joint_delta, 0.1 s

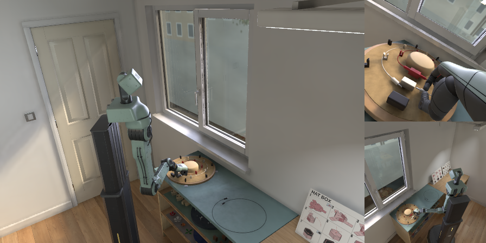R joints -77 -3 93 -28 -54 53, 256 478 29, 1 19 -98, 81 57 12, 0, tips 23 44 129, 25 65 131, 8 54 76, -13 52 67. Torso joints 767. Base. Camera 434 -1442 1381, -7 91 -41, 100 5 -6

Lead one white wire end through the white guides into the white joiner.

R495501497494502509501t502515493i503484490m500500500r500500500 B500500500
